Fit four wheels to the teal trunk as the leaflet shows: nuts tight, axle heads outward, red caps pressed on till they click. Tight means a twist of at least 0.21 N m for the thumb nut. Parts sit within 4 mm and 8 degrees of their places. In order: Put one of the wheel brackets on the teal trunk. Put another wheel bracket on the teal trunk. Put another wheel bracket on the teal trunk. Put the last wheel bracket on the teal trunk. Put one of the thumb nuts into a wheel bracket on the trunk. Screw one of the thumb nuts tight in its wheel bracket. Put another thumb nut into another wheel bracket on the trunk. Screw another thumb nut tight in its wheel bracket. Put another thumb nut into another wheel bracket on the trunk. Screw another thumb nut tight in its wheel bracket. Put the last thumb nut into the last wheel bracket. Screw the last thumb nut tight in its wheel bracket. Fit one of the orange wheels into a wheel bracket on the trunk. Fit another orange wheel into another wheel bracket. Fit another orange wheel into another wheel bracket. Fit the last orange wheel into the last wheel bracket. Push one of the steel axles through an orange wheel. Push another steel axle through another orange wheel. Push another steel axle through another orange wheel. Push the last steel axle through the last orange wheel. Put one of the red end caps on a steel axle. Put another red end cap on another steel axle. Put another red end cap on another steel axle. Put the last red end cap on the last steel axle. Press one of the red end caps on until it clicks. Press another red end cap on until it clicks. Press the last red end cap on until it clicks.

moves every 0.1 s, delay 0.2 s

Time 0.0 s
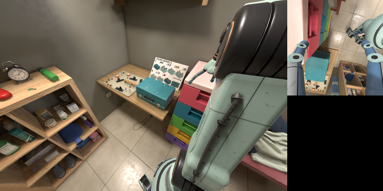C544 R589585357500600501421501439142t500418647i571541647m429541647e543513283

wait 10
B502501498
B507504494
B514507488
B521511482
B528515476
B534518471
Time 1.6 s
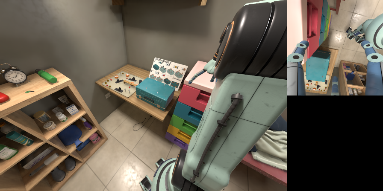C544 R589585357500600501421501439142t500418647i571541647m429541647e543513283

B540520466
B545522462
B549524458
B554527454
B558529451
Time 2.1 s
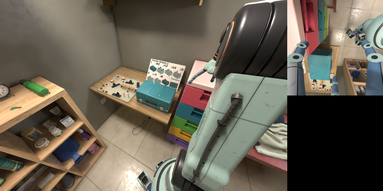C544 R589585357500600501421501439142t500418647i571541647m429541647e544513283

B560529449
B562530447
B562530447
B563530447
B562530447
